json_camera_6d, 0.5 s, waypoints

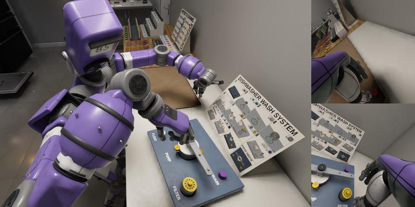R 51 103 482, 0 75 66, 100 6 -8, 39, tips 15 20 125, 24 74 126, 6 74 126, -10 40 66. L 279 -58 1042, 1 75 66, 5 66 -75, 28, tips 15 -25 125, 24 -68 125, 6 -68 125, -10 -40 66. Base. Camera 730, -1 -75 -66
{"right": {"position": [0.051, 0.103, 0.482], "rotation": [0.099, -0.660, 0.745, 0.995, 0.062, -0.077], "gripper": 0.039, "thumb": [0.015, 0.020, 0.125], "index": [0.024, 0.074, 0.126], "middle": [0.006, 0.074, 0.126], "ring": [-0.010, 0.040, 0.066]}, "left": {"position": [0.279, -0.058, 1.042], "rotation": [0.999, -0.040, 0.037, 0.054, 0.661, -0.749], "gripper": 0.028, "thumb": [0.015, -0.025, 0.125], "index": [0.024, -0.068, 0.125], "middle": [0.006, -0.068, 0.125], "ring": [-0.010, -0.040, 0.066]}, "base": [0.000, 0.000, 0.000]}

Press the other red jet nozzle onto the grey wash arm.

{"right": {"position": [0.052, 0.104, 0.482], "rotation": [0.099, -0.660, 0.745, 0.995, 0.062, -0.077], "gripper": 0.040, "thumb": [0.015, 0.020, 0.125], "index": [0.024, 0.074, 0.126], "middle": [0.006, 0.074, 0.126], "ring": [-0.010, 0.040, 0.066]}, "left": {"position": [0.276, -0.022, 1.073], "rotation": [0.993, -0.086, 0.080, 0.117, 0.662, -0.741], "gripper": 0.028, "thumb": [0.015, -0.025, 0.125], "index": [0.024, -0.068, 0.125], "middle": [0.007, -0.068, 0.125], "ring": [-0.010, -0.040, 0.065]}, "base": [0.000, 0.000, 0.000]}
